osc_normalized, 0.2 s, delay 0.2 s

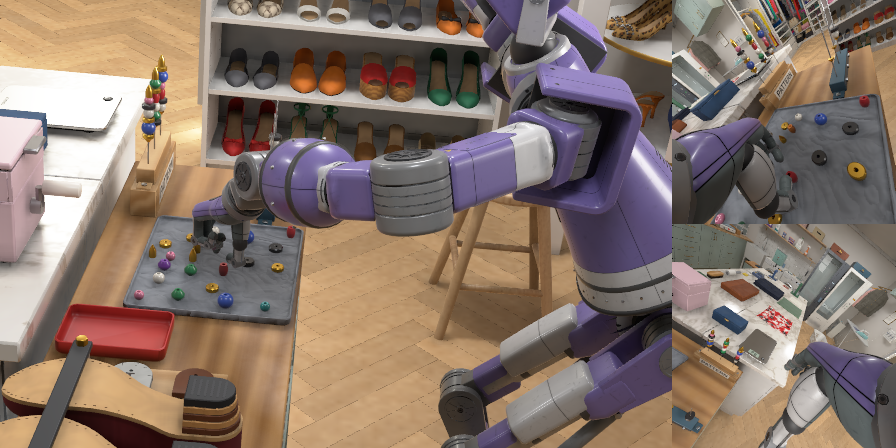R 517 -324 421, 0 0 -100, 100 0 0, 96, tips 15 -12 123, 21 106 124, 4 106 125, -13 107 122. L 546 148 31, 2 -2 -100, -71 71 -3, 11, tips 17 -28 107, 18 -66 108, 7 -43 74, -10 -40 66. Base. Camera 343 1640 879, 2 -89 -46, -99 -7 9

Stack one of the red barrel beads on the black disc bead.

[0.000, 0.000, 0.000, 0.000, 0.000, 0.000, -1.00, 0.000, 0.000, 0.000, 0.000, 0.000, 0.000, 0.000, 0.000, 0.000, 0.000, 0.000, 0.000, -0.007, 0.005, -0.059, 0.000, 0.000, 0.000, 0.79, 0.000, 0.000, 0.000, 0.000, 0.000, 0.000, 0.000, 0.000, 0.000, 0.000, 0.000, 0.000, 0.000, 0.000, 0.000]
